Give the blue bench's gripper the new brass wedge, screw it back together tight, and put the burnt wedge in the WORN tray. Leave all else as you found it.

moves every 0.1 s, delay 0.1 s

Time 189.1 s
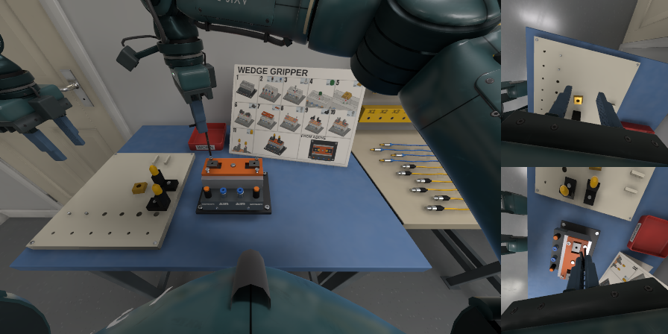C543 R473548334503600500472500596004e538502301 L395559328500600500501500600046e371519259 E500543

R500500503500555500500
R501500503500555500500
R501500503500555500500e498493495
R501500503500556501500
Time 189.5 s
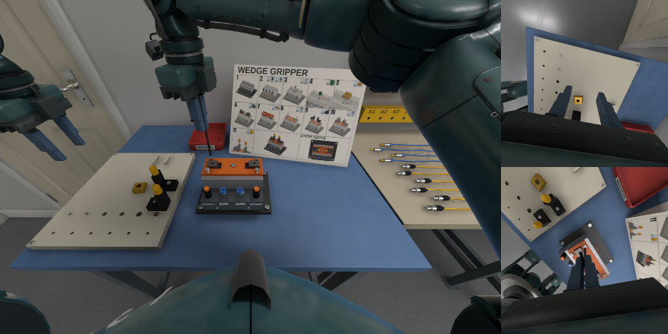C543 R473548335502600498552500585004e537500299 L395559328500600500501500600046e371519259 E500543

R502500503500556501500
R504500502500556500500
R504499501500555500500
R503500500500555500500
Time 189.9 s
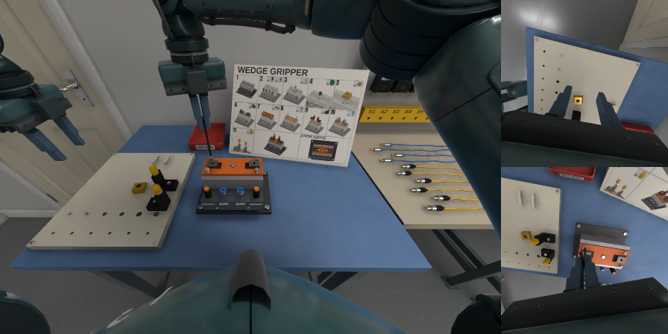C543 R474548336500600498598501518004e538497298 L395559328500600500501500600046e371519259 E500543

R503500500499555500500e502489492
R503500500500555500500
R503499499500556500500
R503500498500556501500
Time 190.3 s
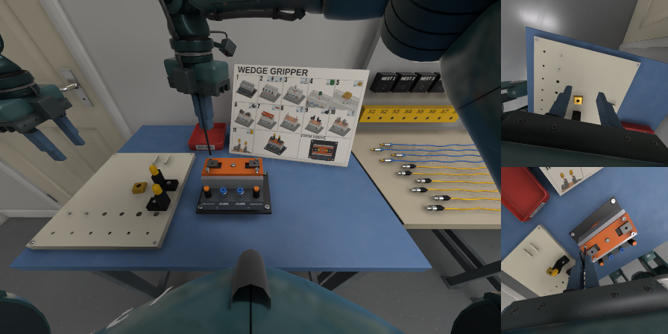C543 R476548336498600498579500439004e539492295 L395559328500600500501500600046e371519259 E500543

R502500497500555501500
R501500497499551500500
R501500498499532500500
R501500500500512500500
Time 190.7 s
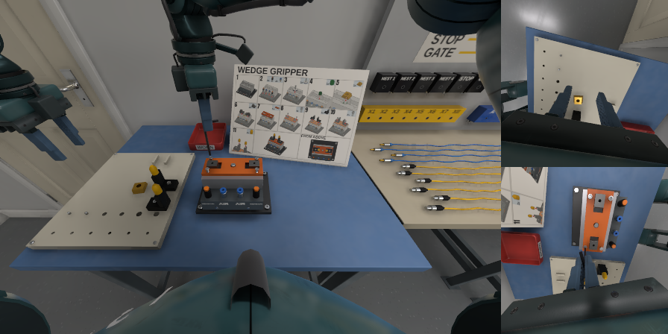C543 R476548335497600500522500403004e539488291 L395559328500600501501499600046e371519259 E500543

hold
hold
R499504500
R499507500
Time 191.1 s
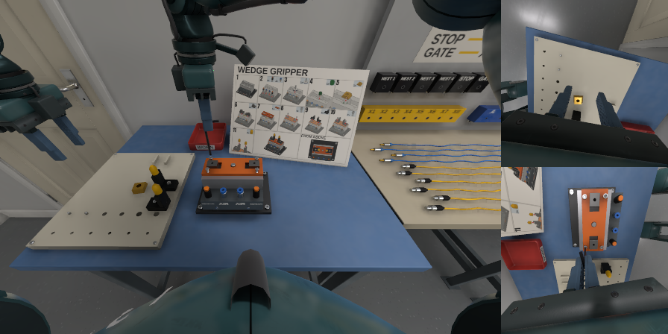C543 R476549335497600500520501402004e539488291 L395559328500600501501499600046e371519259 E500543

R499508500500498499500
R499507500500493499500
R499506501500474500500
R499505502500455500500e502509508
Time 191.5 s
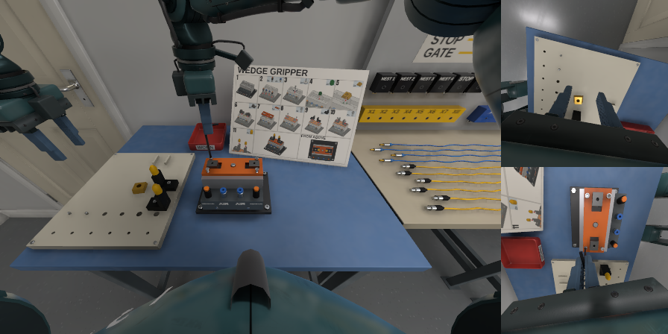C543 R476550336498600500537501407004e539490293 L395559329500600501501499600046e371519259 E500543

R498505502499446500500
R497505502500444499500
R497505501500444499500
R497505501500444499500
